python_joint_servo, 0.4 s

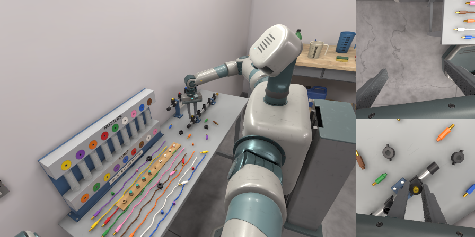R joints 72 71 -84 106 -99 81 93, 523 -471 70, 0 0 -100, 84 54 0, 27. L joints 18 108 -22 111 105 -81 14, 397 601 261, 0 0 -100, 0 -100 0, 128. Torso joints 774. Base. Camera 75 613 876, 38 -73 -57, -91 -40 -9
right.servo_j([1.254, 1.246, -1.470, 1.855, -1.731, 1.405, 1.622])
right.gripper.move(0.027)
left.servo_j([0.313, 1.882, -0.376, 1.938, 1.832, -1.421, 0.243])
left.gripper.move(0.128)
torso.move(0.774)
base.move(0.000, 0.000, 0.000)

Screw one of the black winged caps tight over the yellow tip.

right.servo_j([1.231, 1.246, -1.445, 1.859, -1.738, 1.409, 2.691])
right.gripper.move(0.018)
left.servo_j([0.311, 1.882, -0.373, 1.937, 1.833, -1.423, 0.243])
base.move(0.000, 0.000, 0.001)
